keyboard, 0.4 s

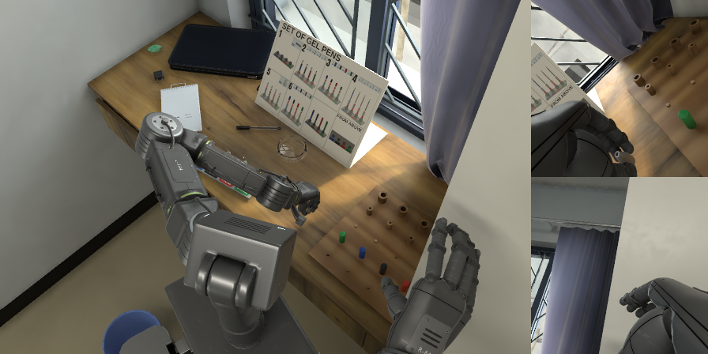R 124 525 248, 10 42 90, 58 -76 29, 81, tips 13 -10 103, 18 89 104, 3 90 105, -11 90 102, -24 88 86. L 21 1158 696, 0 100 0, -73 0 -69, 8, tips 12 -28 105, 20 -48 106, 5 -49 105, -8 -34 55, -18 -33 49. Base. Camera 2165, -7 82 57, 100 8 0

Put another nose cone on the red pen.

L> a53 r18 w50 q23 x8
